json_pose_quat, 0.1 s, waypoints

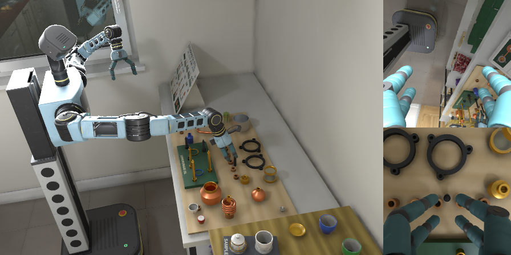R 697 -289 79, 34 -2 -94, -7 -100 0, 23, tips 19 -20 131, 19 20 131, -19 20 131, -19 -19 131. L 307 300 258, 5 -34 -94, 99 16 0, 99, tips 19 58 131, 19 -57 131, -19 -57 131, -19 57 131. Base. Camera 329 -1493 1110, 14 81 -57, 97 -22 -8
{"right": {"position": [0.697, -0.289, 0.079], "rotation": [0.005, 0.984, -0.035, 0.172], "gripper": 0.023, "thumb": [0.019, -0.020, 0.131], "index": [0.019, 0.020, 0.131], "middle": [-0.019, 0.020, 0.131], "ring": [-0.019, -0.019, 0.131]}, "left": {"position": [0.307, 0.300, 0.258], "rotation": [0.132, 0.638, 0.750, -0.113], "gripper": 0.099, "thumb": [0.019, 0.058, 0.131], "index": [0.019, -0.057, 0.131], "middle": [-0.019, -0.057, 0.131], "ring": [-0.019, 0.057, 0.131]}, "base": [0.000, 0.000, 0.000]}

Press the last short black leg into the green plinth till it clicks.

{"right": {"position": [0.697, -0.289, 0.055], "thumb": [0.019, -0.019, 0.130], "middle": [-0.019, 0.018, 0.131]}, "left": {"position": [0.306, 0.300, 0.258], "rotation": [0.131, 0.641, 0.747, -0.113], "index": [0.019, -0.058, 0.131], "middle": [-0.019, -0.058, 0.131], "ring": [-0.019, 0.058, 0.131]}}
